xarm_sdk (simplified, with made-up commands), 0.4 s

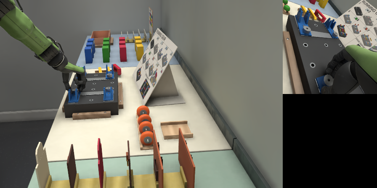R 262 -486 82, 1 -1 -100, 88 -47 2, 28, tips 15 25 124, 24 69 126, 6 67 126, -10 40 66. Base. Camera -813 -1082 566, 88 25 -39, 26 -96 -3
arm.set_servo_cartesian([262.3, -485.7, 82.4, 178.9, 0.2, 61.9])
arm.set_gripper_position(245)
arm.move_thumb(15.4, 25.2, 124.4)
arm.move_index(23.7, 68.8, 125.5)
arm.move_middle(6.2, 67.1, 125.8)
arm.move_ring(-9.9, 40.2, 66.1)
base.move(0.0, 0.0, 0.0)

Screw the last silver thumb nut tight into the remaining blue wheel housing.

arm.set_servo_cartesian([262.5, -485.6, 82.5, 179.0, 0.2, 61.9])
arm.set_gripper_position(51)
arm.move_thumb(14.4, 27.4, 124.6)
arm.move_index(23.7, 59.2, 125.6)
arm.move_middle(6.2, 62.7, 125.1)
arm.move_ring(-9.9, 40.2, 66.2)
